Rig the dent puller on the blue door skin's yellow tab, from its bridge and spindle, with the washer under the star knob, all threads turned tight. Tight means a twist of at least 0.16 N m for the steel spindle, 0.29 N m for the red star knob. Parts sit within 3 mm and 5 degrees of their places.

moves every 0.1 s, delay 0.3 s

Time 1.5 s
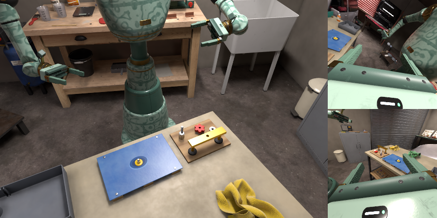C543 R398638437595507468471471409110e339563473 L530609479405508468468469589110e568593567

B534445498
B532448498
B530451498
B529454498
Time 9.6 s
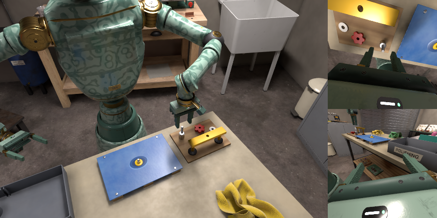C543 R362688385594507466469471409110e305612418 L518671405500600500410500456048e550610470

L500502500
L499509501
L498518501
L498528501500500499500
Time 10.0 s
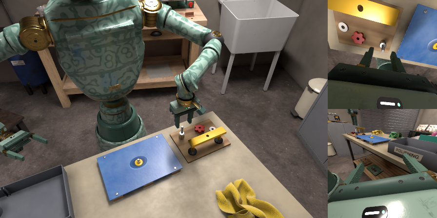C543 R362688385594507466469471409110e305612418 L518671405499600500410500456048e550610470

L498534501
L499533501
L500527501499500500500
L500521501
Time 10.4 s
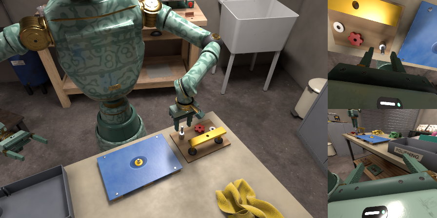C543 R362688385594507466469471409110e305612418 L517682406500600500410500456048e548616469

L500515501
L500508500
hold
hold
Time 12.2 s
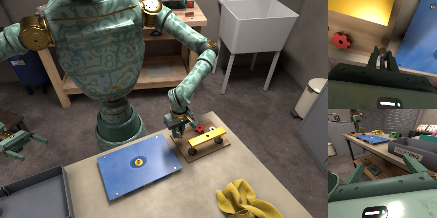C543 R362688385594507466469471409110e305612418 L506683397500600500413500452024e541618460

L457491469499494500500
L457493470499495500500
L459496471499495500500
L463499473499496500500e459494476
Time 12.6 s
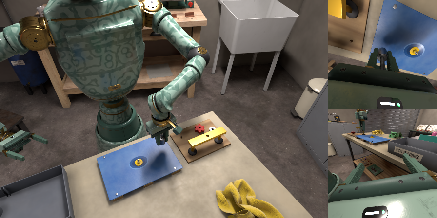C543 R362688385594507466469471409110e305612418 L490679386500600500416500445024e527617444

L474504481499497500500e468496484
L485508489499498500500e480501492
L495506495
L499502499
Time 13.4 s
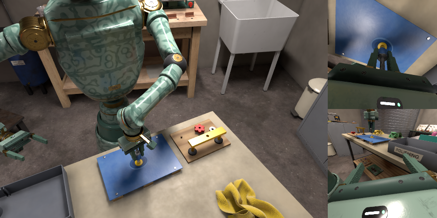C543 R362688385594507466469471409110e305612418 L471681372500600499421500438024e508616433

L500504501
L500504501
L500505501
L500505500
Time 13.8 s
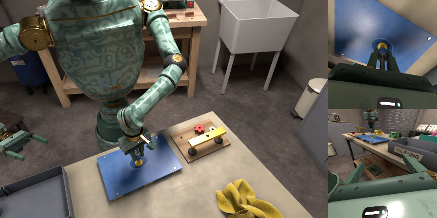C543 R362688385594507466469471409110e305612418 L471682372500600499421500439024e508617434

L500504500
L500504500
L500505501
L500505501
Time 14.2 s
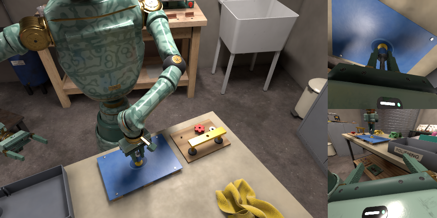C543 R362688385594507466469471409110e305612418 L471684372500600500421500439024e507618434

L500503501
L500499500
hold
hold
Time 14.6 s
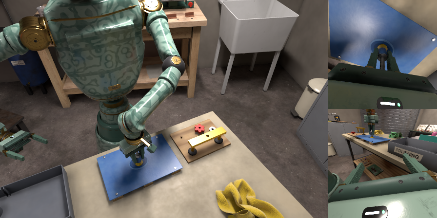C543 R362688385594507466469471409110e305612418 L471686372500600499421500439024e507619434

hold
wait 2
L500499500500507500500
L500500500500527500500
L500501500500545500500
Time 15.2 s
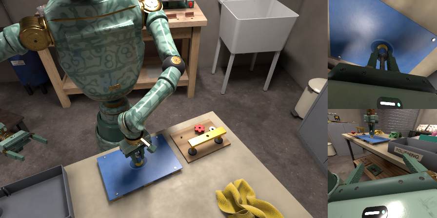C543 R362688385594507466469471409110e305612418 L471686372500600499421500439024e507619434

L500501500500553500500
L500501500500555500500
L500501500500555500500
L500501500500555500500
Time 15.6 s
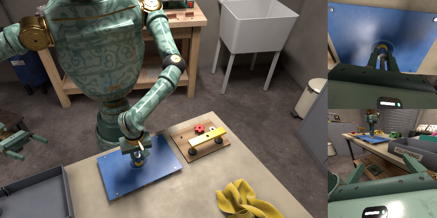C543 R362688385594507466469471409110e305612418 L471686372500600499401500489024e507616433

L500501500500555500500
L500501500500555500500
L500500500500555499500
L500500500500555499500
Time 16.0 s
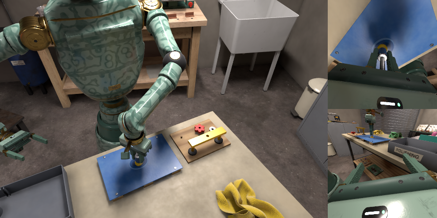C543 R362688385594507466469471409110e305612418 L471686372500600499423500564024e508612432

L500500500500555500500
L500499500500555500500
L501499500500554500500
L501499500500555500500
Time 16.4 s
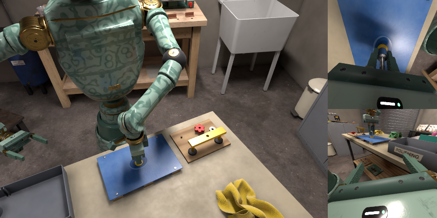C543 R362688385594507466469471409110e305612418 L471686372500600500503500600024e507609431

L501500500500555500500
L501500500500555500500
L501500500500555499500
L501499500500548499500
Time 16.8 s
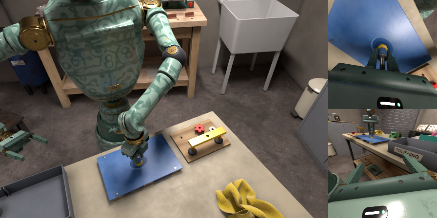C543 R362688385594507466469471409110e305612418 L471686372499600500567501575024e507606430

L501499500500528500500
hold
hold
L501500500500500499512
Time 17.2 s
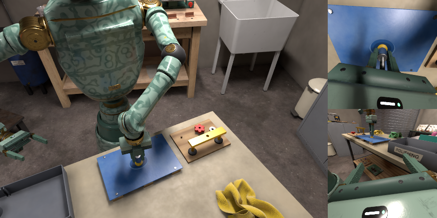C543 R362688385594507466469471409110e305612418 L471686372499600500598501520024e506604429

hold
L500500501500499500500
L499499501500483500500
L500499500500461500500
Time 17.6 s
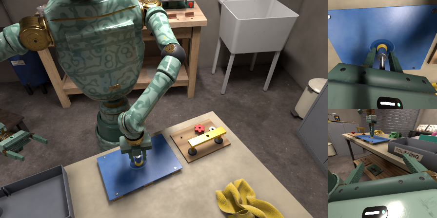C543 R362688385594507466469471409110e305612418 L471686372500600500598500518036e506604429

L500500500500447500500
L500500500500444500500
L500500501499443500500
L500500501499443500500
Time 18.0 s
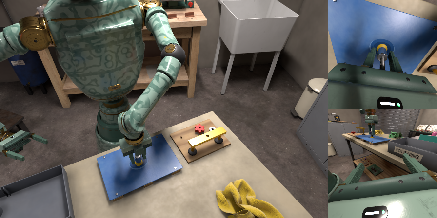C543 R362688385594507466469471409110e305612418 L471686372500600500572500569036e506605429

L500500501500443500500e502509503
L500499500500443500500
L499500500499443500500
L499499500499444500500
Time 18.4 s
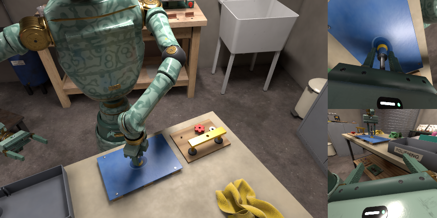C543 R362688385594507466469471409110e305612418 L471686372500600500508500600036e507607430

L500500501500443500500
L501500501500443500500
L500500500500443500500
L500500500500444500500
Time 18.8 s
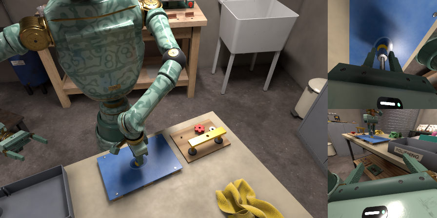C543 R362688385594507466469471409110e305612418 L471686372500600500432500574036e507610431

L500500501499444500500e501511503
L500499501499443499500
L500500501500443500500
L499499500500443500500
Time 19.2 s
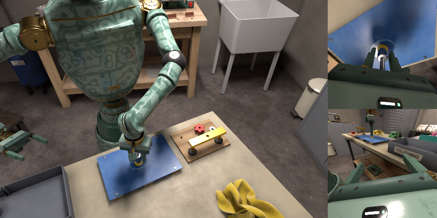C543 R362688385594507466469471409110e305612418 L471686372500600500401500489036e507613432

L499500500500443500500
L499499500500443500500
L500500501500444500500
L500500501500444500500
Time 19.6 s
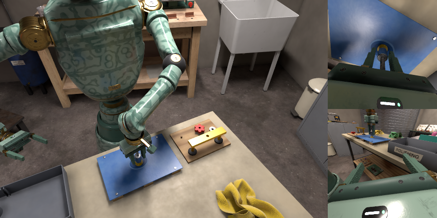C543 R362688385594507466469471409110e305612418 L471686372500600500434500425036e507617433

L500500500500444500500e499501500
L500500500500443500500
L500499500500443499500e500498500
L500500501500444500500
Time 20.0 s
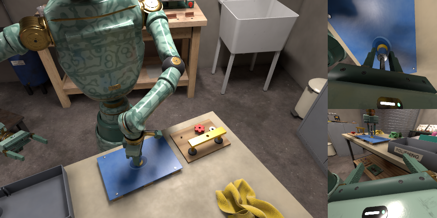C543 R362688385594507466469471409110e305612418 L471686372500600500510500401036e507619434

L500499500500460500500
L500500501500482500500
L500499501500496500500
L501499500500500500464
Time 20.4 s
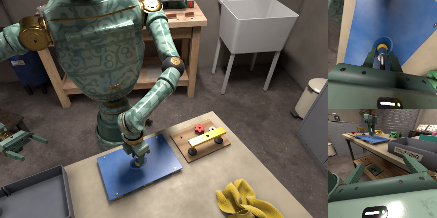C543 R362688385594507466469471409110e305612418 L471686372500600500575500434036e506620434

L500500500
hold
hold
L500500500500501500500
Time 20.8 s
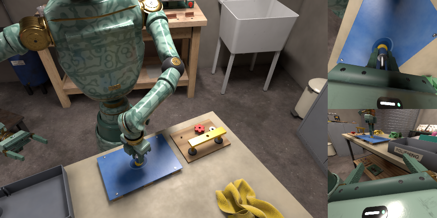C543 R362688385594507466469471409110e305612418 L471686372500600500577500436024e506620434

L500500500500517500500
L500500500500539500500
L500500500500552500500
L500500500500556500500
L500500500500557500500
L500500500500557500500
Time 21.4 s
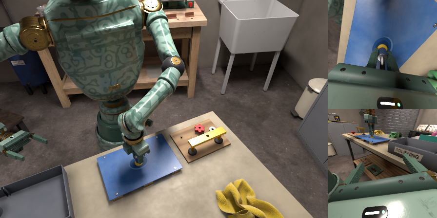C543 R362688385594507466469471409110e305612418 L471686372500600500549500413024e507618434

L500500500500557500500
L500500500500557500500
L500500500500556500500
L500500500500556500500
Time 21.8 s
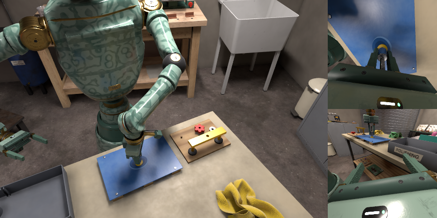C543 R362688385594507466469471409110e305612418 L471686372500600500459499409024e507614432

L500500500500557500500
L500500500500557500500
L500500500500556500500
L500500500500557500500
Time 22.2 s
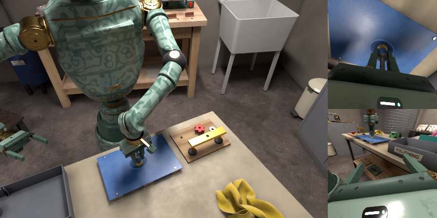C543 R362688385594507466469471409110e305612418 L471686372500600500409500459024e507610431

L501500500500557500500
L501500500500556500500
L501500500500556500500
L500500500500557500500
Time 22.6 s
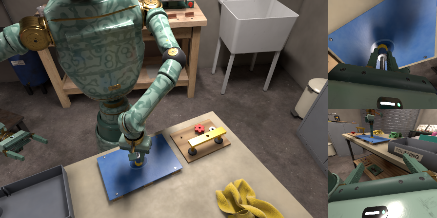C543 R362688385594507466469471409110e305612418 L471686372500600500408500540024e507607430

L500500500500557500500
L501500500500557500500
L501500500500557500500
L501500500500557500500
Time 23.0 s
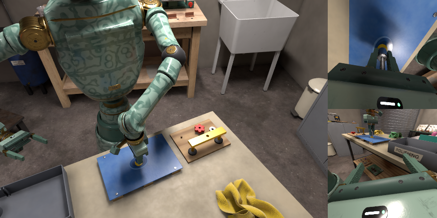C543 R362688385594507466469471409110e305612418 L471686372500600500478500597024e506605429

L501500500500557500500
L501500500500557500500
L501500500500557500500
L501500500500555500500
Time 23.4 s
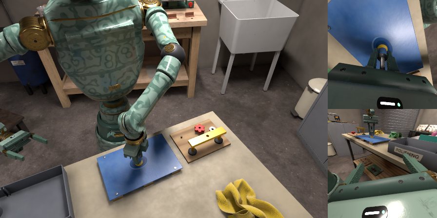C543 R362688385594507466469471409110e305612418 L471686372500600500548500588024e506603429

L501500500500540500500
L501500500500518500500
hold
hold
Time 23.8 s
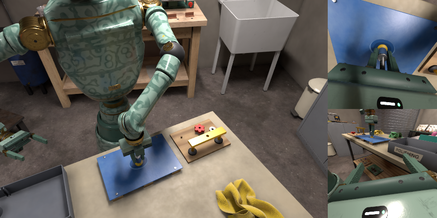C543 R362688385594507466469471409110e305612418 L471686372500600500596500526024e505602428

L501500500500500500512
hold
hold
L500500501500499500500
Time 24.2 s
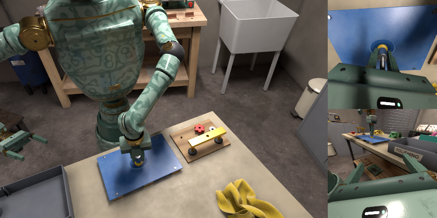C543 R362688385594507466469471409110e305612418 L471686372500600500598500518024e505601428

L499499501500492500500
L499499500500472500500
L500500500500453500500e501506501
L500500500500444500500
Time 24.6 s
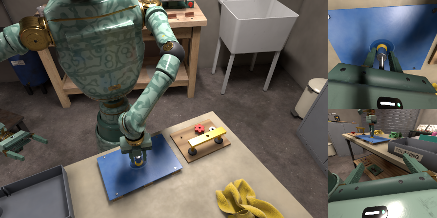C543 R362688385594507466469471409110e305612418 L471686372500600500598500522036e505602429

L500500501500443500500
L500500501499444500500
L500500501500443500500
L500499500500443500500
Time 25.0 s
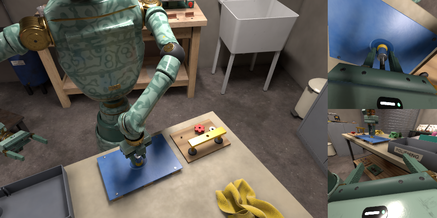C543 R362688385594507466469471409110e305612418 L471686372500600500565500576036e506603429

L500499500500443500500
L500499500500444500500
L500500501500443500500
L500500501500443499500e502508503
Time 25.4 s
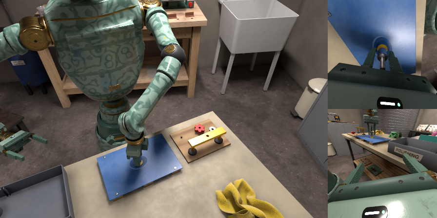C543 R362688385594507466469471409110e305612418 L471686372500600500488500599036e506605429

L500500500499443499500
L500500500499443500500
L500500500500443500500
L500499501500443500500
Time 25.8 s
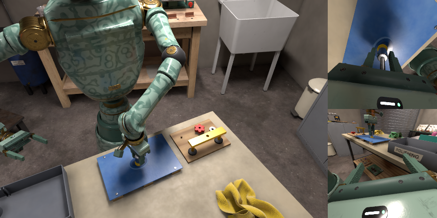C543 R362688385594507466469471409110e305612418 L471686372500600500418500558036e507608430

L500499501500444500500
L500500501500444500500
L500500500500443500500
L500500500500443500500
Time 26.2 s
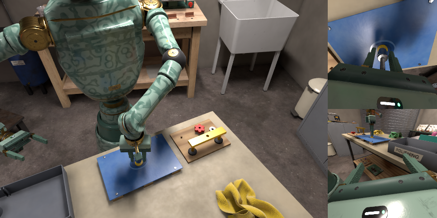C543 R362688385594507466469471409110e305612418 L471686372500600500402500478036e507610431

L500500500500443499500
L500499501500444499500
L499500501500444500500
L500500500499444500500
